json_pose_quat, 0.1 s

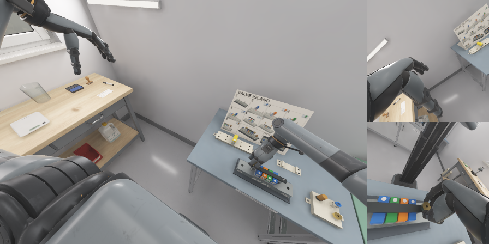R 542 -146 109, 1 0 -100, -86 52 -1, 16, tips 14 31 123, 25 65 124, 6 62 123, -13 40 62. L 331 508 552, 0 0 -100, -100 0 0, 96, tips 17 13 122, 29 -106 123, 6 -107 125, -18 -107 121. Base. Camera 120 40 720, 58 35 -74, 51 -86 0
{"right": {"position": [0.542, -0.146, 0.109], "rotation": [0.004, -0.491, 0.871, -0.001], "gripper": 0.016, "thumb": [0.014, 0.031, 0.123], "index": [0.025, 0.065, 0.124], "middle": [0.006, 0.062, 0.123], "ring": [-0.013, 0.040, 0.062]}, "left": {"position": [0.331, 0.508, 0.552], "rotation": [0.001, 0.707, -0.707, -0.001], "gripper": 0.096, "thumb": [0.017, 0.013, 0.122], "index": [0.029, -0.106, 0.123], "middle": [0.006, -0.107, 0.125], "ring": [-0.018, -0.107, 0.121]}, "base": [0.000, 0.000, 0.000]}

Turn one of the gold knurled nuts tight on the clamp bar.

{"right": {"position": [0.541, -0.148, 0.110], "rotation": [0.004, -0.249, 0.968, -0.003], "gripper": 0.002, "thumb": [0.019, 0.044, 0.120], "index": [0.024, 0.058, 0.122], "middle": [0.006, 0.060, 0.122], "ring": [-0.013, 0.040, 0.059]}, "left": {"position": [0.329, 0.509, 0.553], "rotation": [0.000, 0.707, -0.707, 0.000]}, "base": [0.000, 0.000, -0.001]}
